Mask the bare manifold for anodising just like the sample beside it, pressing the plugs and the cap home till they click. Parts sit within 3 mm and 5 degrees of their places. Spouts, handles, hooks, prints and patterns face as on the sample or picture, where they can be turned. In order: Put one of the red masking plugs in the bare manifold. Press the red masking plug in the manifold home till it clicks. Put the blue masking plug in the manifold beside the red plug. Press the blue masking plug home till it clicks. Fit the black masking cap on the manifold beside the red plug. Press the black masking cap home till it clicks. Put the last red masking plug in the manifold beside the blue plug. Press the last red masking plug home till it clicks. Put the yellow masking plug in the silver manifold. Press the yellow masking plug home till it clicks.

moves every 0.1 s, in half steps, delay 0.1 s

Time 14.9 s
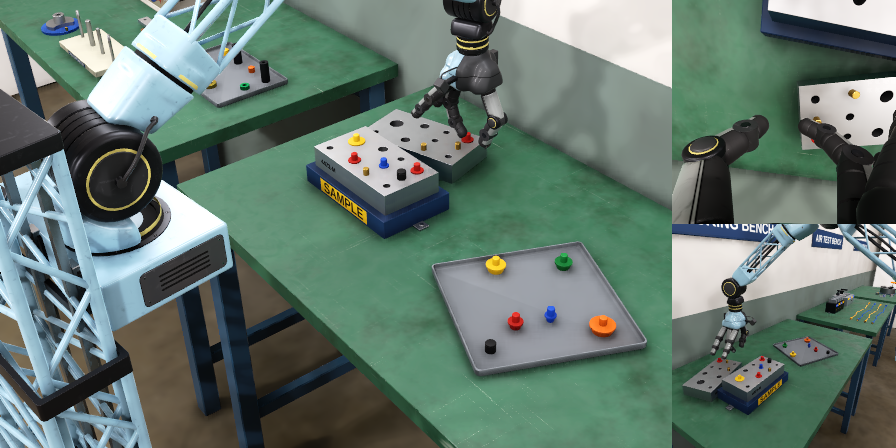C535 R554729652503600500435502576036t500469676i530625657m500528678r470625657e492589587

R516492396500500504500e509468439
R518492397
R518494397501500503500
R518494397
R517496394
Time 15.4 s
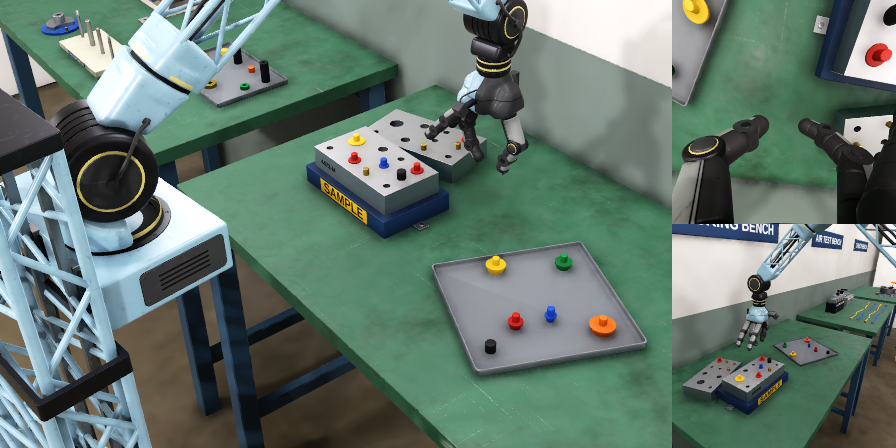C535 R558727627501600501435500576036t500469676i530625657m500528678r470625657e494579570

R518498397501500503500
R517500399
R518500397
R516502396501500503500
R517504399
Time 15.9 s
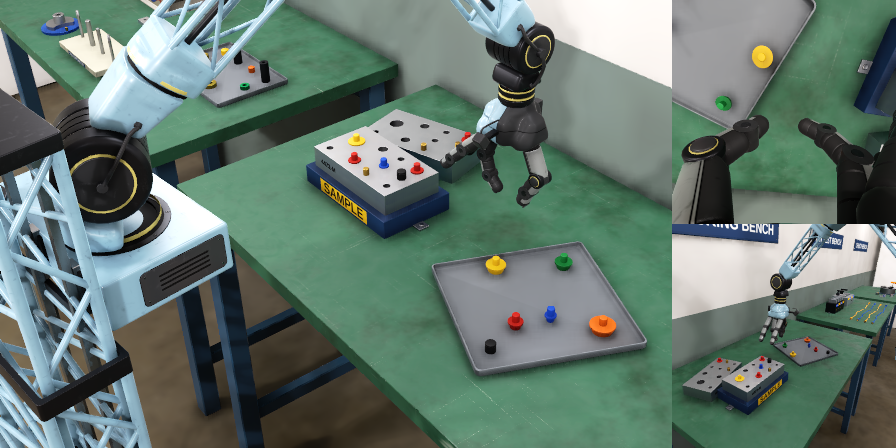C535 R563727596500600502435498576036t500469676i530625657m500528678r470625657e496575553

R518508397
R517510399502500501500
R517512399
R518516397501500503500
R516520400
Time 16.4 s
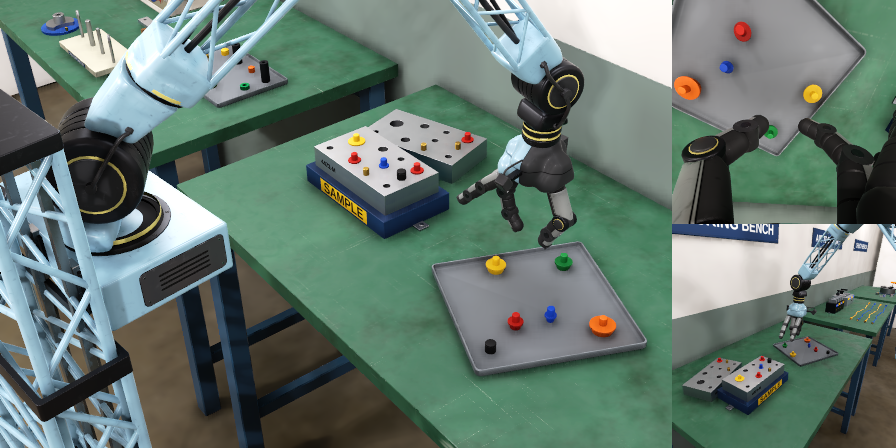C535 R568730568498600504435496576036t500469676i530625657m500528678r470625657e498574535

R516526407
R514532415502500501500
R513538434
R509540454
R504534476499500502500
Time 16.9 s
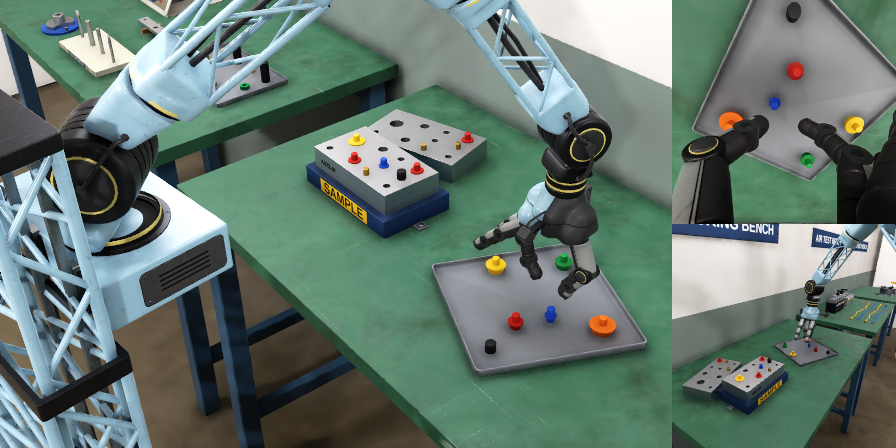C535 R571738546497600505435494575036t500469676i530624657m500528678r470625657e503579520

R500526489
hold
R500504500
hold
hold
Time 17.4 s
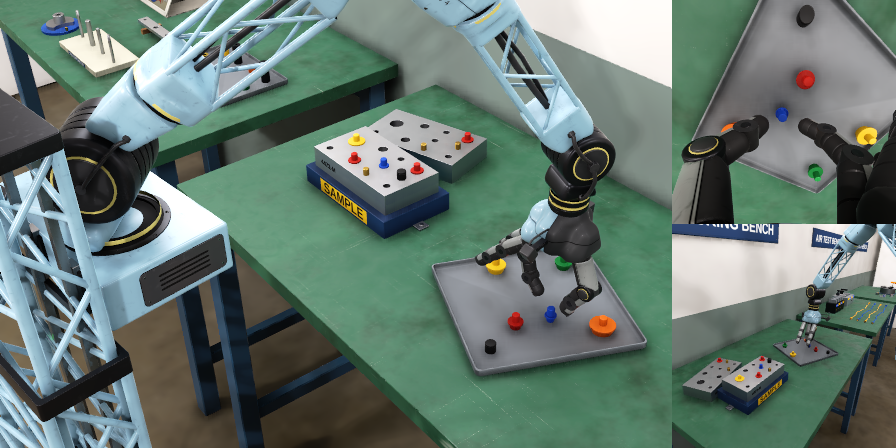C535 R572743543496600505435494575036t500469676i530624657m500528678r470625657e506583518

R499510502t500502500m500498500
R499522502t500506500m500495500
R502526501
R502522501t500506500m500495500
R500514500t500506500m500495500
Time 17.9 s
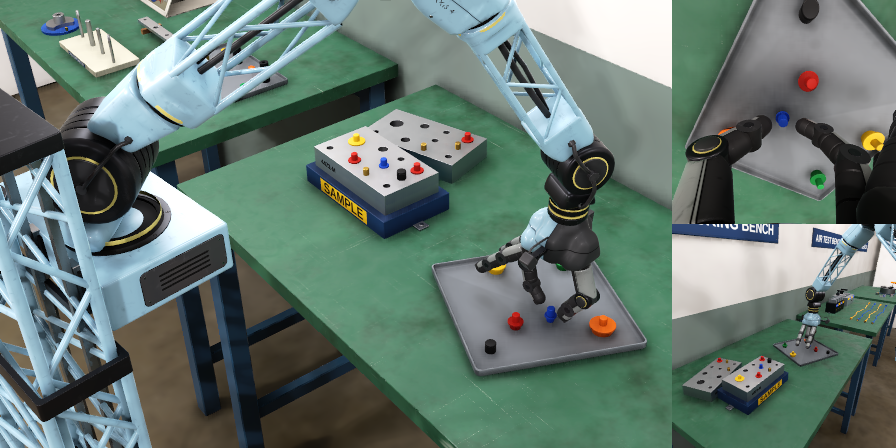C535 R572747543496600505435494575029t500473676i530624657m500525678r470625657e508586519

R498510499t500506500m500495500
Rt500506500m500495500
Rt500506500m500495500
Rt500506500m500495500
Rt500506500m500495500
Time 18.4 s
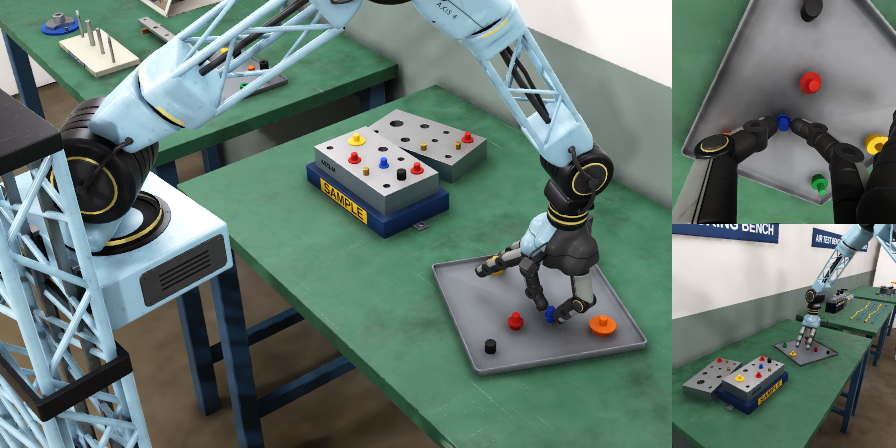C535 R572749543496600505435494575013t500481676i530624657m500517678r470625657e509587519

Rt500503500m500498500
Rt500503498i500499501m500494497r500499502
R499498502t500506497i500494505m500489495r500496504
R498486510t500508496i500493506m500485494r500493506
R495472522500502500500i500493506m500487495r500493506
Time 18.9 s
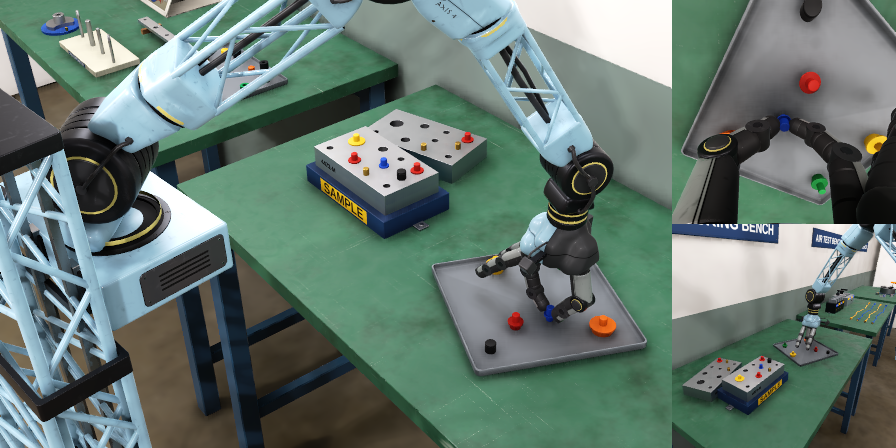C535 R572749544496600505435494575008t500484676i530622659m500515678r470623659e509587519

R489462541t500509497i500492506m500487495r500492506
R483458560500502500500i500492506r500492506e476468542
R479458580500502500500i500492506r500492506
R475458594500504500500i500492505r500492505
R474460598i500492505r500492505
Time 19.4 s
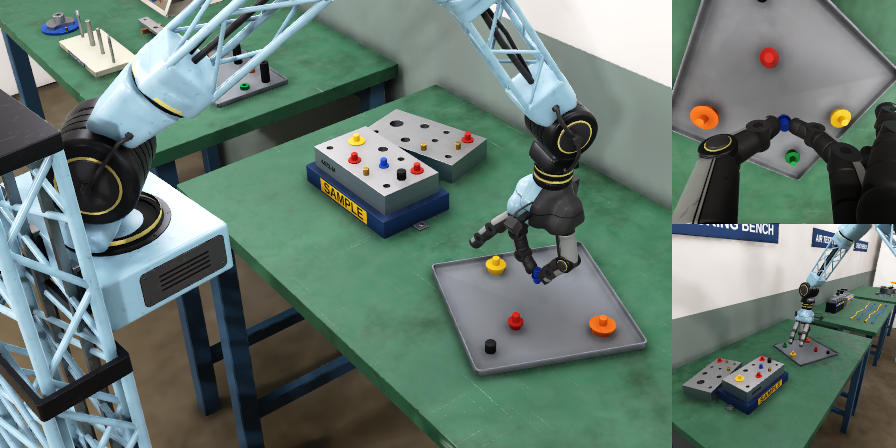C535 R568738559497600505436494577008t500484676i530611668m500515678r470611667e503580527

R475464600500504500500r500492505
R474470602i500494504r500492505
R471472603499502502500i500495503r500492504
R471474603499504502500
R473474604i500499500
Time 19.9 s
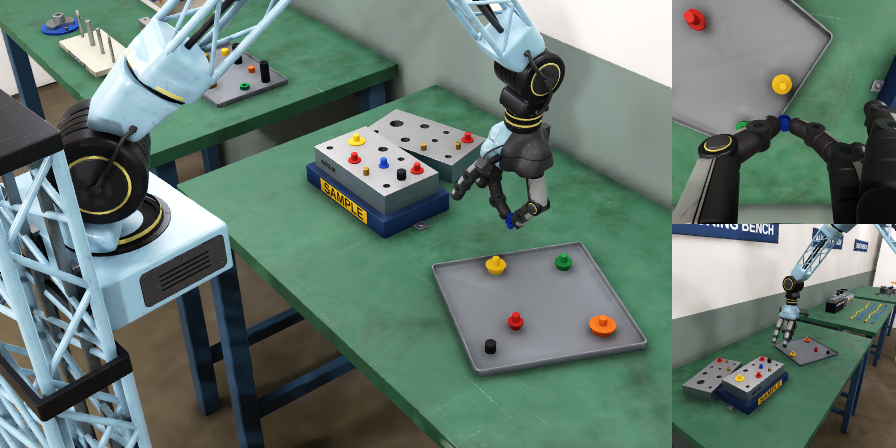C535 R561729587496600505439494579007t500484676i530601674m500515678r470599675e497574543

R474478602502502501500r500497501
R474480602503504499500i500499500r500497501
R473482604i500497501
R472482606500502500500
R472486606500504500500i500496501
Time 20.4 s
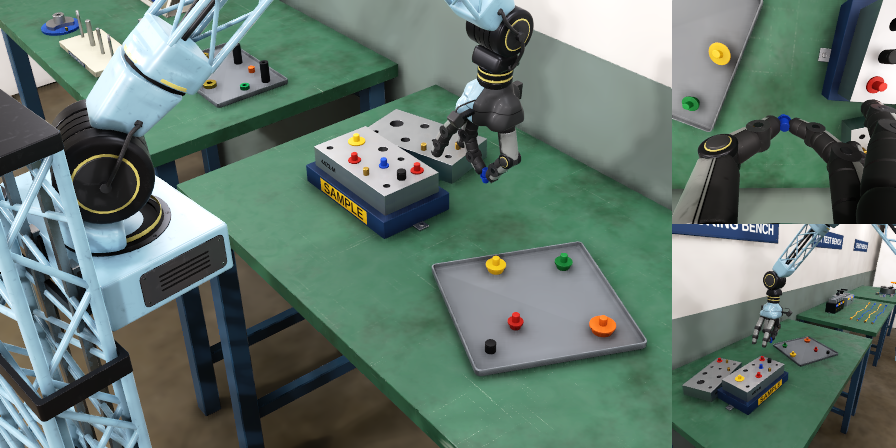C535 R553723615497600506441493581007t500484676i530598675m500515678r470595676e492573557

R473490604
R473492604500504500500
R472494606e485516565
R472500606502504501500e485520565
R472504606e489526563
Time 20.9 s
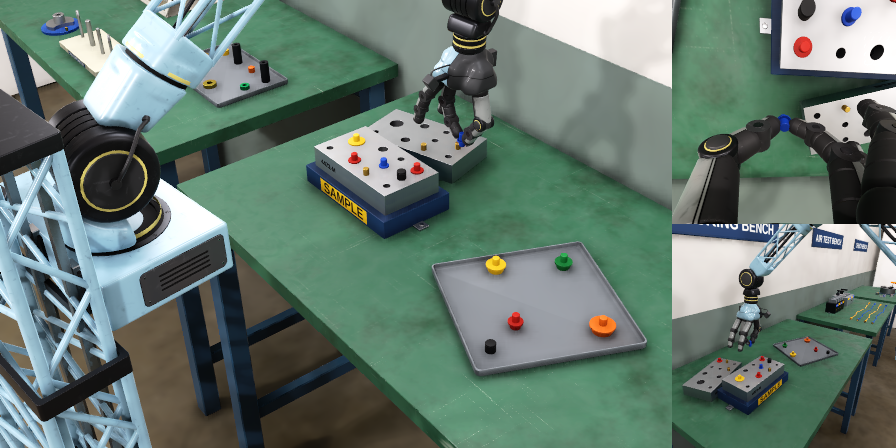C535 R547721641497600506444494583007t500484676i530595676m500515678r470595676e488576574

R473510604501502498500e491534561
R474518602501504498500e492538564
R475530596
R477540584502502501500
R484548558502504501500
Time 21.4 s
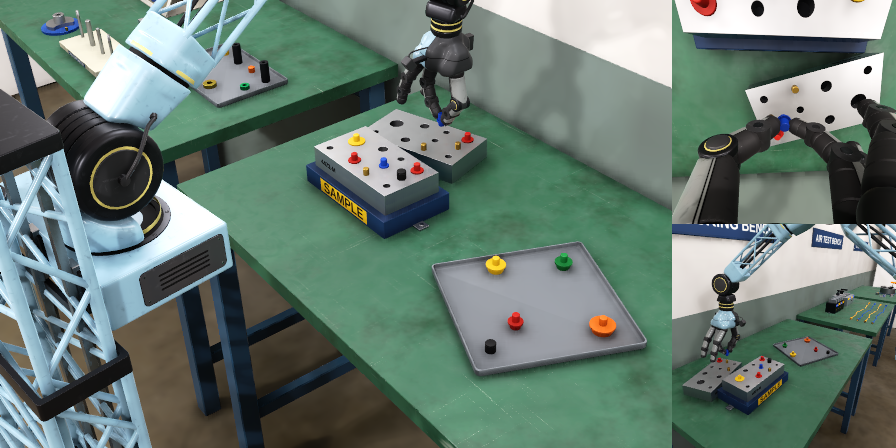C535 R539726671497600506447493584007t500484676i530595676m500515678r470595676e486586592

R491548535
R497540518501502498500
R499528506
R500514500
hold
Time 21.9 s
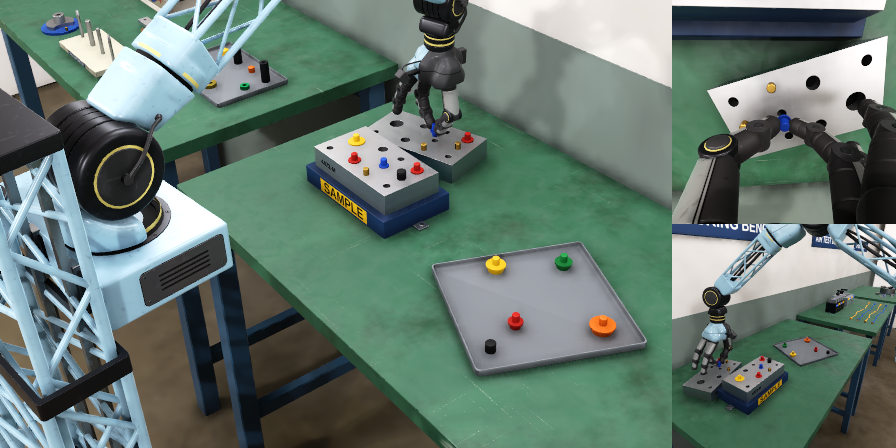C535 R537736679497600506449493586007t500484676i530595676m500515678r470595676e487595600

hold
R498500499
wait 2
R500500500
R499504497
R499506497
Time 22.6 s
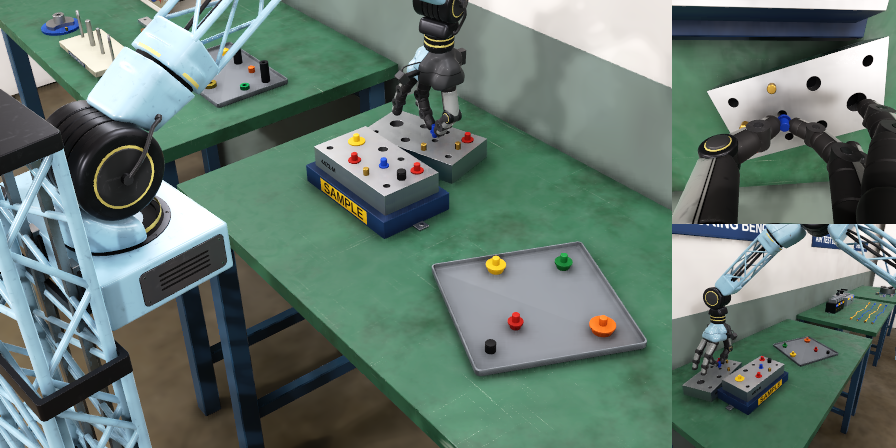C535 R537737679497600506449493585007t500484676i530595676m500515678r470595676e487595600

R501508498
R500508500
R500508500
R500508500
R500508500
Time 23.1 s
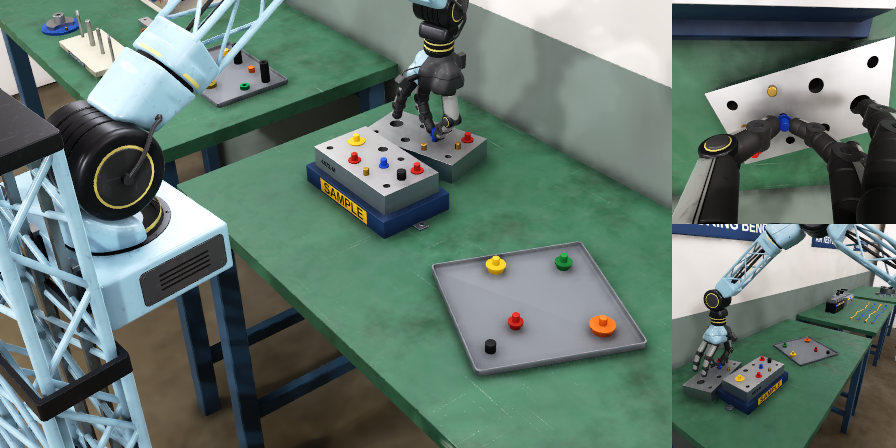C535 R537739678497600506449493585007t500484676i530595676m500515678r470595676e488596600

R500508500
R500506500
hold
hold
hold
R500500500502500501500t500504498m500494498
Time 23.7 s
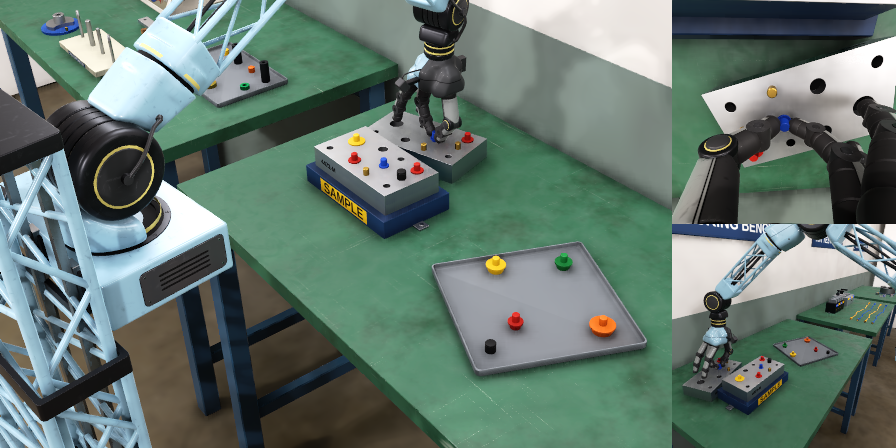C535 R537741678497600506449493585007t500484676i530595676m500515678r470595676e488598601

Rt500499500m500499500
R501500498502500501500m500501500
hold
Rt500499500m500501500
Rt500498500i500502499m500501500r500502499
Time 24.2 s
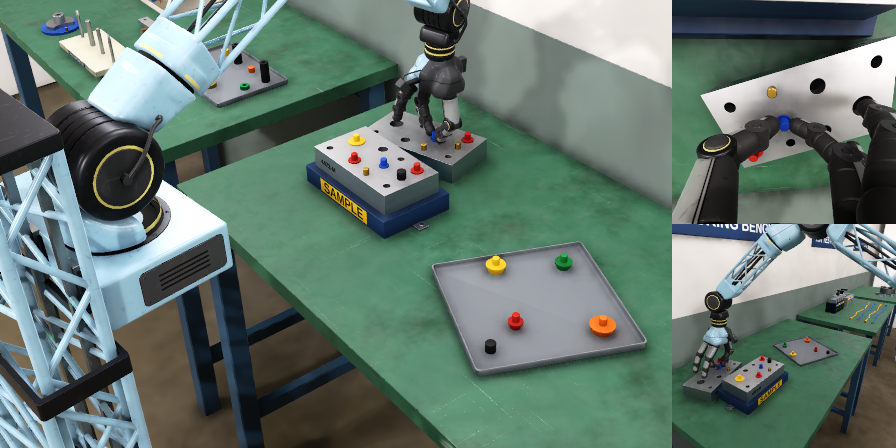C535 R537741678497600508449492585011t500483676i530595676m500517678r470595676e489597600

Rt500494500i500504498m500505500r500504498
R500498500t500489499i500516492m500509499r500515492
R498488504496500498500t500488500i500520489m500511500r500520488
R494480508494500498500i500516490r500520488
R487474521493500495500t500495500i500515489r500516489
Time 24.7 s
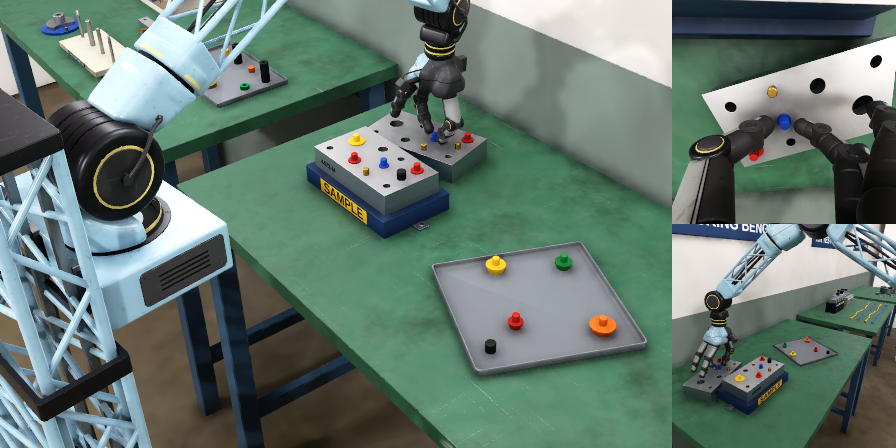C535 R537740678497600507449493586027t500474676i530608669m500524678r470606670e488597601

R483476530493500495500i500510492r500510492
R481484533493500497500i500508494r500506495
R484496528494500498500i500504497
R489508515496500498500r500502498
R497516503
